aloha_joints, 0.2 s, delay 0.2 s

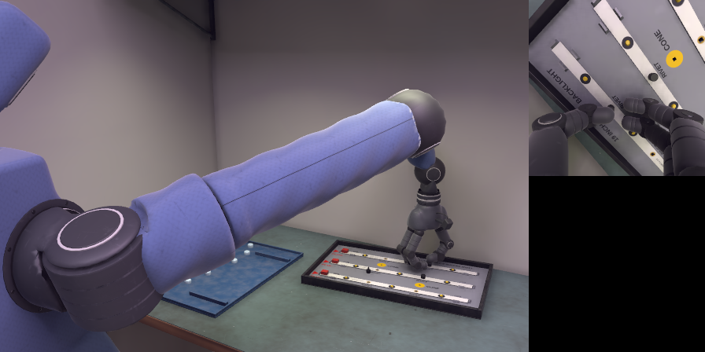R joints 109 35 -133 60 -69 28 -21, 960 -506 17, 1 -1 -100, -72 70 -1, 11, tips 0 -15 154, 15 19 160, -15 18 160. Torso joints 540. Base. Camera -411 -719 635, 86 44 -26, 44 -90 -3
[1.904, 0.605, -2.318, 1.045, -1.210, 0.494, -0.369, 0.07, 0.000, -0.015, 0.154, 0.015, 0.019, 0.160, -0.015, 0.018, 0.160, 0.540, 0.000, 0.000, 0.000]

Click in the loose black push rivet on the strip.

[1.942, 0.598, -2.340, 1.048, -1.236, 0.534, -0.380, 0.25, 0.000, -0.039, 0.167, 0.015, 0.022, 0.160, -0.015, 0.022, 0.160, 0.539, 0.000, 0.000, 0.000]
